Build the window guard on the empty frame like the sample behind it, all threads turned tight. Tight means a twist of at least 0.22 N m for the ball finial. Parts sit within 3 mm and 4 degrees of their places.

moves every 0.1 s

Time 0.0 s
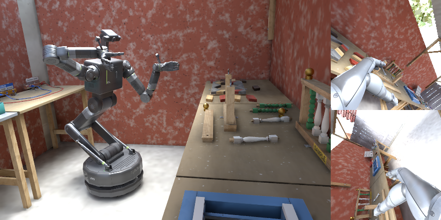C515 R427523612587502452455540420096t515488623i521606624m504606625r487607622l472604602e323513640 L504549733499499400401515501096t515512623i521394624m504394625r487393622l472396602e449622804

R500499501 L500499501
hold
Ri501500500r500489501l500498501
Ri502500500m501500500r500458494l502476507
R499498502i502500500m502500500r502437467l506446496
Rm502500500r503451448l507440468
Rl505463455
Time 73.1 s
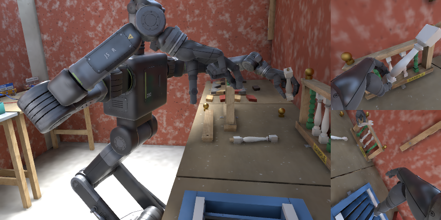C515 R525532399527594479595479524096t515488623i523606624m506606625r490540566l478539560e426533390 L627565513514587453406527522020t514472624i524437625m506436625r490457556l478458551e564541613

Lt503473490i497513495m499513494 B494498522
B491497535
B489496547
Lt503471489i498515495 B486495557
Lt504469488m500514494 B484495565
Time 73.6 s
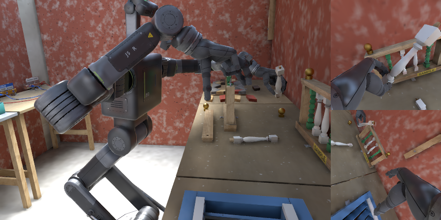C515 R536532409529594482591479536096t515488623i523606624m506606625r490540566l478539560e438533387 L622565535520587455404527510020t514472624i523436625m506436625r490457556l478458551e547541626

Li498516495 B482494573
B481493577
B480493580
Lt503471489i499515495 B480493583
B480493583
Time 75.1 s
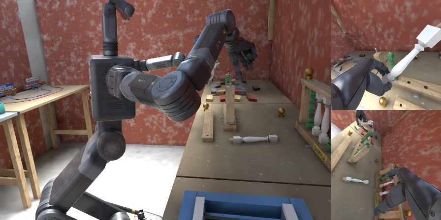C515 R565532473534594503551479583096t515488623i523606624m506606625r490540566l478539560e501533398 L559565625543587476417527451020t514472624i524437625m507436625r490457556l478458551e445541653

hold
Lt505471489i497514495m499514494
Lt505470488
hold
hold
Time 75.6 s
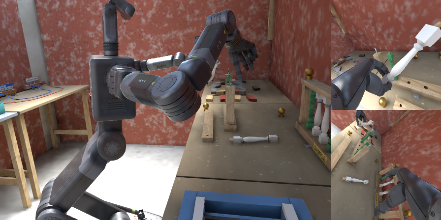C515 R566532473534594503551479583096t515488623i523606624m506606625r490540566l478539560e501533397 L560565625543587476417527451020t515472624i524437625m507436625r490457556l478458551e446541653

hold
L505505498497498498500
L512512495494495495500
L518519492490491493500
L520522490487488490500
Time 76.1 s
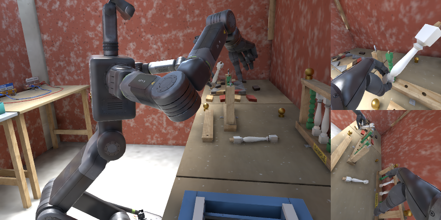C515 R566532473534594503551479583096t515488623i523606624m506606625r490540566l478539560e501533397 L566570623551581471424527441020t515472624i523437625m507436625r490457556l478458551e448545652

L520524490485486489500
L519526489484485488500
L519525489484484487500
L517526488485484488500
L516526487486483489500e518538477
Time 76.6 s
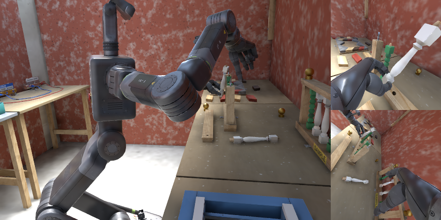C515 R566532473534594503551479583096t515488623i523606624m506606625r490540566l478539560e501533397 L576583616572561468447519417020t515472624i523437625m507436625r490457556l478458551e456563645

L516526486485482490500e520537474
L516524487486482491500
L514521489488484494500
L511516491490487496500
L507511494493491498500
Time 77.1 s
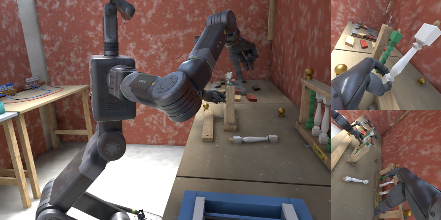C515 R566532473534594503551479583096t515488623i523606624m506606625r490540566l478539560e501533397 L584594611586547478473504404020t515471624i523437625m507436625r490457556l478458551e465578631

L504506497496494499500
L502503498497496499500
L501501498498497499500
hold
L500499500
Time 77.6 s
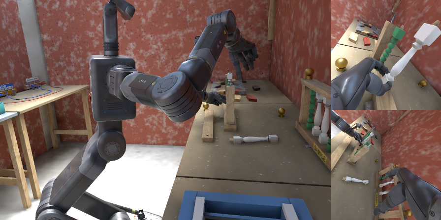C515 R566532473534594503551479583096t515488623i523606624m506606625r490540566l478539560e501533397 L585595610587545481478501402020t515471624i523437625m507436625r490457556l478458551e467581627

hold
hold
hold
L498500501499501499500
L497502501499501498500
L497503501
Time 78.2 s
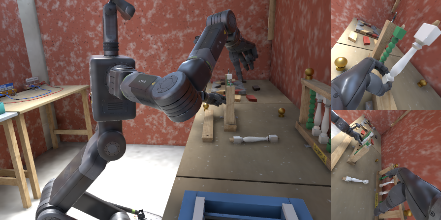C515 R566532473534594503551479583096t515488623i523606624m506606625r490540566l478539560e501533397 L585596610588544480477500403020t515471624i523437625m507436625r490457556l478458551e466581627

L498503501
L499504501
L499506501
L499507500
L499507500
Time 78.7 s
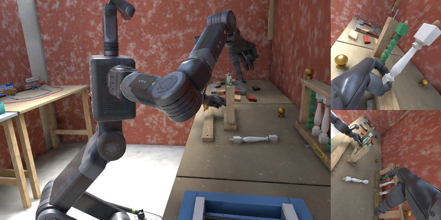C515 R566532473534594503551479583096t515488623i523606624m506606625r490540566l478539560e501533397 L585599610588544480477500403020t515471624i523437625m507436625r490457556l478458551e466583626

L499507500e499500500
L499507501t504470488i498515495m498515493
L499505501
L498504500
hold
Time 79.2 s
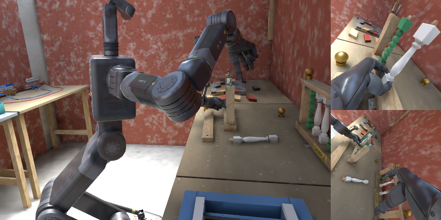C515 R566532473534594503551479583096t515488623i523606624m506606625r490540566l478539560e501533397 L585602610588543480477500403020t515471624i523436625m505437625r490457556l478458551e466583626

Lt504469488
hold
Li498516494
hold
R499500502t500505501i500491501m500494500 Lt502484495i499508497m500508497
R500504505500499502500t500511501i500486501m500489500 Lt500499500i499500500m500501500
R502508509500497504500t500511501i500487500m500488500 L499499500t500501500i500499500m500499500
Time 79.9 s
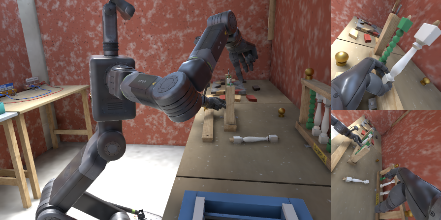C515 R566534474532595504551479584085t515496624i523594625m506598625r490540566l478539560e501534398 L585602610588543480477500403023t515473624i523435625m505436625r490457556l478458551e465584626

R504511511499496505500t500513500i501489500m500488500 Lt500501500i500498500m500499500
R504515513499495507500t500512500i501488500m500488500 Lt500501500i500498500m500498500
R504518515499494509500t500512500i500487500m500488500 L499498501t500502500i500497500m500497500
R505521517499493510500t500512500i500494500m500488500 L493497502t500508500i500492500m500491500r500502503l500501503
R506523519499492511500t500509500i500495500m500495500 L482495504t500512500i500488500m500486500r500503504
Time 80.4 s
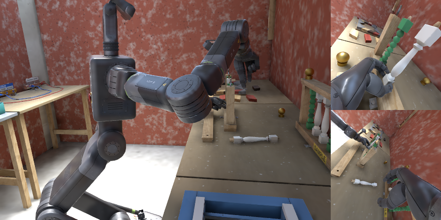C515 R569543481518598505544487589050t515514624i524578625m506579625r490540566l478539560e508536403 L583602610588544480477500403036t515479624i524429625m505428625r490458558l478459552e465584626

R506526519499492512500t500503500m500495500 L471492506502502502500t500509500i500490500m501490500r500500505l501502506
R506526519499492512500t500503500 L464488508506505505500r500501503l500501504e473486526
R505526518498492511500t500507499i499496499m500495499r500500499l501500499 L461479509511508510500r500500502l500500503
R505527518498492511500t500501500i500499500m500499500r499500500 L458467510516512516500r500500502l500500502
R505528517499493511500t500499500i500501500r499500500 L459455509519515521500r500499503
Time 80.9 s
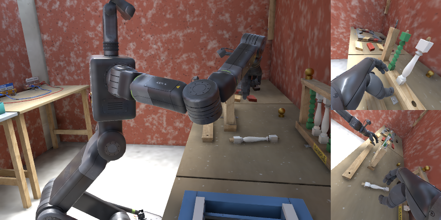C515 R572557490496600505533497594040t515520624i524574625m506575625r490540566l479539559e518541413 L565593615576561479464512407050t515486624i524421625m506421626r490459563l478460558e452575640

R505528517499493511500r500500501 L463447508521517522500r500500502e484446531
R504529516499493510500 L468441507522518522500r500500502l501500501e489444525
R504529516499493510500 L473438506523519522500
R504528516500493510500 L476436505522520520500r500501501
R504529516500494510500 L478435504521522519500r500501501l500500501
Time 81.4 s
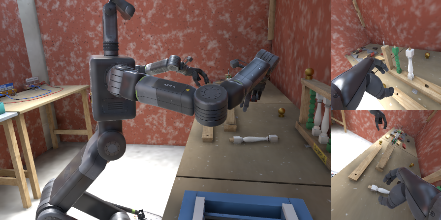C515 R574573498476597503521502598043t515518624i524576625m506575625r490540567l479539559e526547424 L549564619544589490431527433050t515486624i524421625m506421626r490459565l479461559e448550652

R503528516500494509500r500500499 L479439505520524516500
R503528516501494509500e510509525 L479444504519526514500
R502527515501494509500 L477454506517528511500
R502525514501494508500 L475462506515531507500
R501521513502495506500 L471474507512533504500
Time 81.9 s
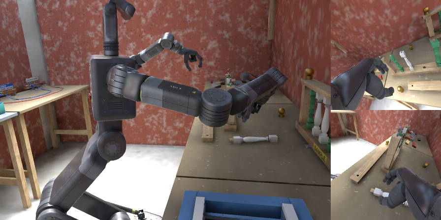C515 R576585505462593502511503599043t515518624i524576625m506575625r490540566l479539559e531553437 L539542622526596502406526476050t515486624i524421625m506421626r490460566l479461560e442536655

R501516511502496505500 L468483508510533502500
R500512507501497504500 L465488508511532500500
R500509505501498503500 L463489508513530499500
R500506503501499502500 L467488506514524500500
R500503502501499501500 L475487504513516500500
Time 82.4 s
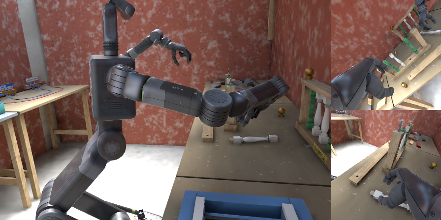C515 R576592509455590502506500600043t515518624i524576625m506575625r490540566l479539559e533556444 L521534628529595510409524535050t515486624i524421625m506421626r490460566l479461560e424533656

R500502501501499501500 L485489501510509500500
R501502500 L492493500506505500500
R500501500 L496495499
L498497499
hold
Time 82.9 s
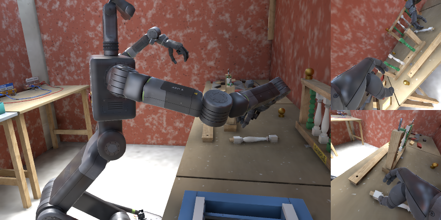C515 R576593510455589502505500600043t515518624i524576625m506575625r490540566l479539559e534556446 L518532629530594515412522542050t515486624i524421625m506421626r490460566l479461560e422532656

hold
L499499499
hold
hold
R499499498 L499499498501500500500
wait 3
R498508498
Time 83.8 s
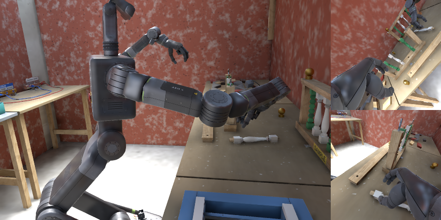C515 R576593509455589502505500600043t515518624i524576625m506575625r490540566l479539559e534556445 L518532629530594516412521542050t515486624i524421625m506421626r490460566l479461560e422532656

R496517498500499500500
R494525498
R493527499
R493526498
R494522498
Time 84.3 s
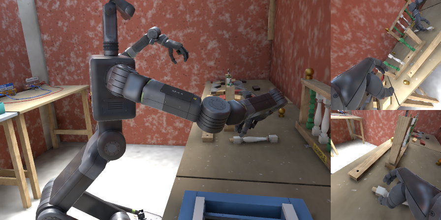C515 R573605509455589502504500600043t515518624i524576625m506575625r490540566l479539559e531562445 L518532629530594516412521542050t515486624i524421625m506421626r490460566l479461560e422532656

R495518499
R496515500e498504499
R497509500
R499503499
hold
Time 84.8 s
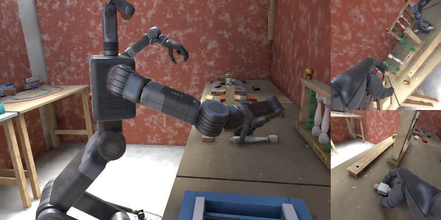C515 R572611509455589502504500600043t515518624i524576625m506575625r490540566l479539559e530564444 L518532629530594516412521542050t515486624i524421625m506421626r490460566l479461560e422533656

hold
hold
Rt500505500i500495500m500494500
R499499499t500511500i500489500m500489500
Rt500511500i500489500m500488500
Rt500510500m500495500
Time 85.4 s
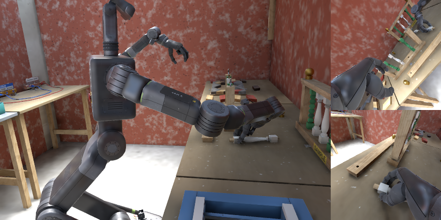C515 R572611509455589502504500600024t515527625i524566625m506565626r490540566l479539559e530564444 L518532629530594516412521542050t515486624i524421625m506421626r490460566l479461560e422533656

Rt500498500i500495500m500499500
Rt501515495i499493498m500492496r500500499l500500499
Rt503532487i498485494m499483492r500500497l500500498
Rt506543478i497480491m499479489l501500497
R499494499t506542478i497479491r500500497
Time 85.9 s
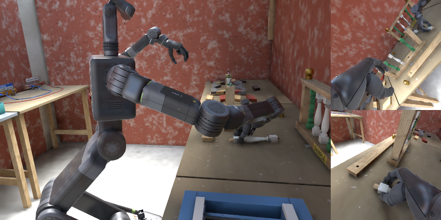C515 R572611509455589502504500600020t515529624i524564625m506564625r490540563l479539557e530564444 L518532629530594516412521542050t515486624i524421625m506421626r490460566l479461560e422533656

R499486499t506543478i496478491m499478489r500500497l501501498
R500478499t505541479r500500497l500500498
R500474499t505539480i497479492m500479490r500500497l500500498
R499474499t504537483i499480493m502482492r500500497l500500498
R499476500t503535484i499482493m501483492l500501498
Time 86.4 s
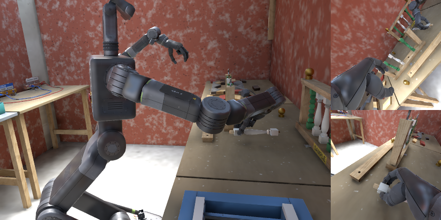C515 R572601509455589502504500600020t516529624i524564625m506564625r490540559l479540553e531561442 L518532629530594516412521542050t515486624i524421625m506421626r490460566l479461560e422533656

R499483500t503532486i497484494m499483492r500501498l500501498
R500490499t502529488i497485495m499485493
Rt502527490i498486496m499486494r500501499l500501499
Rt502526491i498487496r499501499
Rt501525491m500487495l500501499
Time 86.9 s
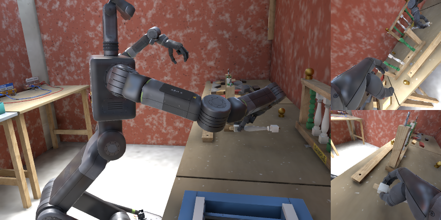C515 R572597509455589502504500600021t515528624i523564625m507564625r490541557l478541551e532559442 L518532629530594516412521542050t515486624i524421625m506421626r490460566l479461560e422533656

R498498500t501525491i498488496m499488495r500501499
R492490504500500497500r500502499
R485479508500500492500t502528490i499486496m499486494
R476466515500500486500t503530489i498485495m499485493e496487477
R469457521500500481500t503530488m499484493
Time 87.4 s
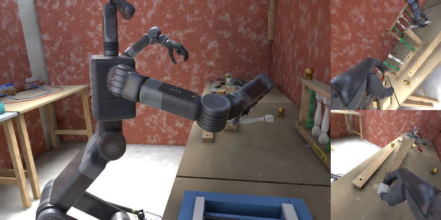C515 R568590513464593501504500600020t515529624i524564625m506564626r490543556l478542551e530557437 L518532629530594516412521542050t515486624i524421625m506421626r490460566l479461560e422533656

R465454528501500477500i498486495m500485493
R466456532501500474500t503529489
R468461536502499473500
R471466539503498474500
R475473543503498474500t503528490i498487496m498486494 L500499499
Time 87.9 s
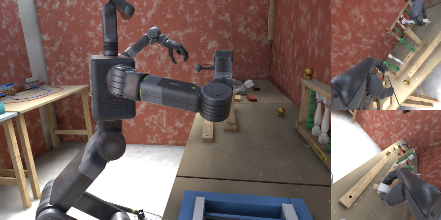C515 R553569532512599502503498600020t515529624i524563625m507564626r490543556l478542551e532548435 L518532629530594516412521542050t515486624i524421625m506421626r490460566l479461560e422533656

R479478547503499474500t503527490
R484486551503499474500m499486494
R490493554503499474500
R498503557503500474500t503526490
R506512559502501474500
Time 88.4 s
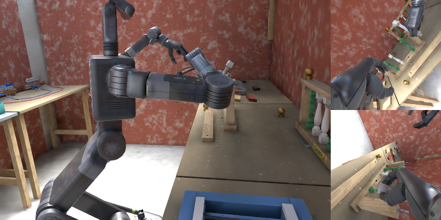C515 R551565560554584504500495600020t515528624i524564625m506564626r490543556l478542551e538545457 L518532629530594516412521542050t515486624i524421625m506421626r490460566l479461560e422533656

R515522557501503475500e498510554
R523529552500505477500e494513550
R530536545499506480500e491518546
R535541538498508482500e488521542
R538543530498509484500e485521539
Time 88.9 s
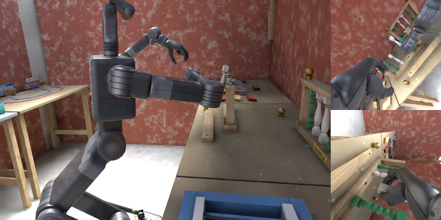C515 R566580584580560494509497600020t515528624i524564625m506564626r490543556l478542551e536552483 L518532629530594516412521542050t515486624i524421625m506421626r490460566l479461560e422533656

R538540523497509486500
R533534515497508489500
R525525508498507492500
R517517503499505495500
R512512500499503497500
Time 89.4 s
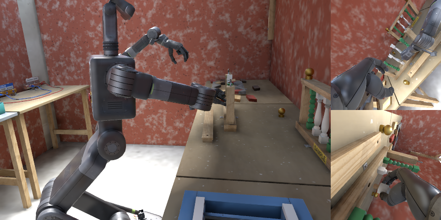C515 R579593590586547483520499598020t515529624i524564625m506564626r490543556l478542551e530559496 L518532629530594516412521542050t515486624i524421625m506421626r490460566l479461560e422532656

R508507499499502498500
R504504499
hold
hold
hold
hold
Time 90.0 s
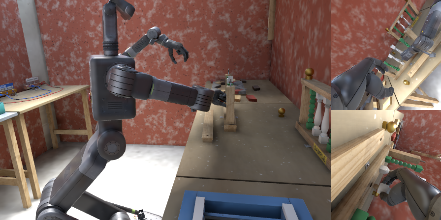C515 R581595590587546481521500598020t515529624i524564625m506564626r490543556l478542551e529560498 L518532629530594516412521542050t515486624i524421625m506421626r490460566l479461560e422532656

R500499499
R499499499500501499500
R498500499500502498500
R497502499501502498500
R498503499
R499504499
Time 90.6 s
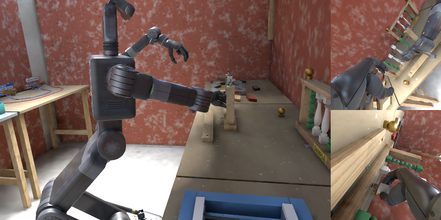C515 R581596590587544479524499597020t515529624i524564625m506564626r490543556l478542551e528561499 L518532629530594516412521542050t515486624i524421625m506421626r490460566l479461560e422532656

R500505499
R499506499
R499507499
R499507499
R500506499
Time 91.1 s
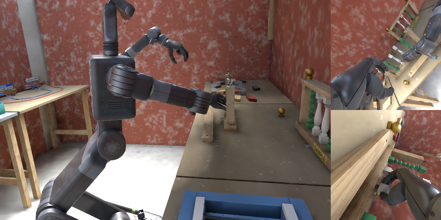C515 R581600590587544479524499597020t515529624i524564625m506564626r490543556l478542551e527563499 L518532629530594516412521542050t515486624i524421625m506421626r490460566l479461560e422532656

R500505499
R499504498
R499503498
hold
hold
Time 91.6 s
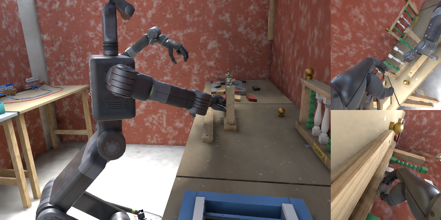C515 R581602590587544479524499597020t515528624i524564625m506564626r490543556l478542551e527564499 L518532629530594516412521542050t515486624i524421625m506421626r490460566l479461560e422532656

R500500499t501514496i499493498m500493497 L501502496t500505500i500495500m500494500
R500499499t501500500i500500501m500499500 L503506493t500509500i500491500m500491500
Rt500499500i500501500m500501500 L506510490
Rt500499500i500502500m500502500 L508512488500499500500
R499499499t500499500i500502500m500502500 L509516485
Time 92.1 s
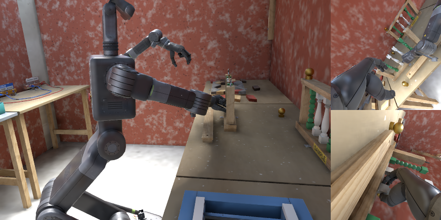C515 R581602590587544479524499597025t515526624i524566626m507566626r490543556l478542551e527564500 L520537625530594516411521541067t515494624i524412625m506412625r490460566l479461560e423533656

R497498499t500498500i500503500m500503500 L510518482501499500500
R488497501t500493500i500508500m500508500r500498503l500499503 L511521480501498501500
R480495502t500488500i500513500m500513500r500497504e499498504 L512521479e513503500
R474493502t500491500r500498506l501498506 L513522478501498501500
R475490499l500499503 L513521479
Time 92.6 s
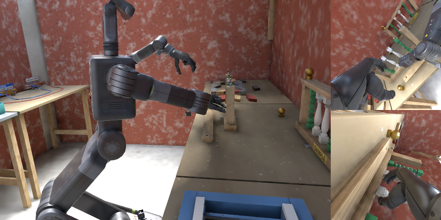C515 R574601591587544479524499597048t515515624i524578626m507578626r490540560l478540554e527564500 L526547616529594518410520539068t515494624i524412625m506412625r490460566l479461560e430535656

R474487488502499502500l500500503 L513523477501498501500
R475481475504499503500r500500502l500500502 L513523477501498501500
R476475460505499505500r500500502 L513522476502497502500
R478471451506500507500r500500502e518494455 L514521477
R482470445506500508500r500500502l501500501e517492450 L513521478502498501500
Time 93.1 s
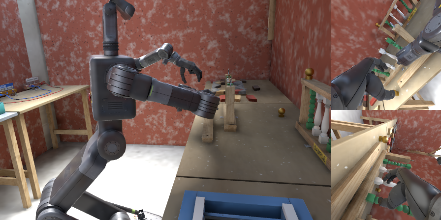C515 R561592579585551484522493597051t515514624i524579626m507580626r490540564l478540558e532564486 L532559605526594521408517536068t515494624i524412625m506412625r490460566l479461560e443540654

R485469442506501509500e514491447 L513522478501497502500
R490469440506501510500e511491444 L513522477501497502500
R494469440506501510500l500499501e507489442 L513521477501497502500
R497470440506502510500e503487440 L512522477502497503500
R499470440506502511500e497484438 L512520476502497503500
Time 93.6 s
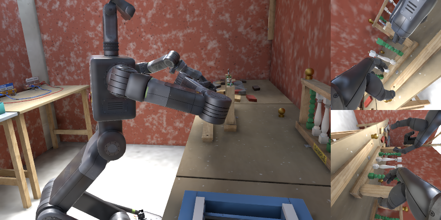C515 R554576547574567491525485596051t515514624i524579626m507580626r490540566l479539560e535559457 L539572593520595525406511531068t515494624i524412625m506412625r490460566l479461560e457546649

R502470440506503512500e493481436 L512521476502497502500
R505469439506503512500e487478433 L512521476502497502500
R507469440506503511500e480476433 L512521476501496503500
R509469441506503511500 L511521476501496503500
R510469442505503512500 L511521477501497503500
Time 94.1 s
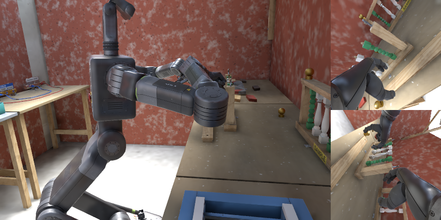C515 R556562517559580497533480592051t515514624i524579626m507580626r490540566l479539560e526548424 L544583581514595529404506526068t515494624i524412625m506412625r490460566l479461560e471552640

R511468442505504512500 L510521477501497503500
R512467444505504511500 L509519478501497503500e523507481
R513467445505504511500 L507518480500497502500
R514465446505505510500 L506514484500497502500
R513465448504505510500 L504511487
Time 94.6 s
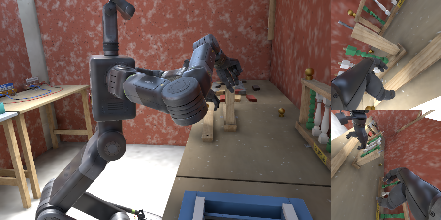C515 R561546489544590501543478587051t515514624i524579626m507580626r490540566l479539560e506537401 L548592571507595530402501521068t515494624i524412625m506412625r490460566l479461560e481556630

R512464451503505509500 L503508491500499501500
R511466457503505508500 L501506494500499500500
R508474469502504505500 L500503496500499500500
R505482480501502503500 L500502498
R502489490500501502500 L500501499
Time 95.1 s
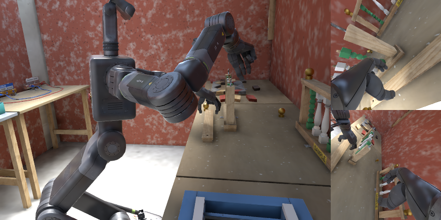C515 R565533471535594503550478584051t515514624i524579626m507580626r490540566l479539560e498533396 L549595568506595530402500519068t515494624i524412625m506412625r490460566l479461560e484558627

R500493495500501501500 L499501499
R499496499
R499498499
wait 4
L499499501
R498499503 L499499502
